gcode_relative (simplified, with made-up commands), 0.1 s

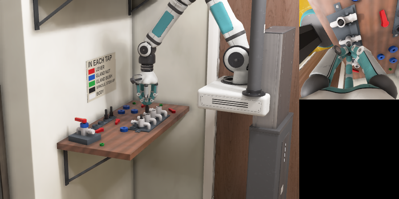R 483 44 116, 0 0 -100, 39 -92 0, 6, tips 0 -9 147, 10 -2 148, 7 9 147, -7 10 147, -11 -3 147. Base. Camera -485 1873 666, 45 -86 -25, -89 -46 0

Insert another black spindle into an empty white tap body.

G91 G1 X-0.5 Y-0.4 Z-0.4 A0.0 B0.0 C0.0 S0.0
